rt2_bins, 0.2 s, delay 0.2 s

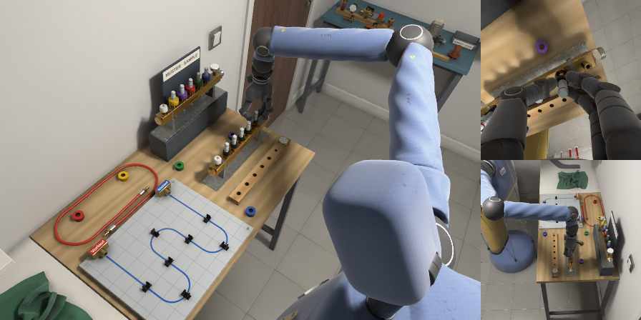R 794 -536 150, 0 -1 -100, -29 -96 1, 13, tips 0 -18 176, 15 18 178, -15 17 177. Camera 85 301 1118, 45 -49 -75, -67 -74 9

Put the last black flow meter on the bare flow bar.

0 128 128 124 128 128 128 255 128 128 128 128 128 128 128 128 128
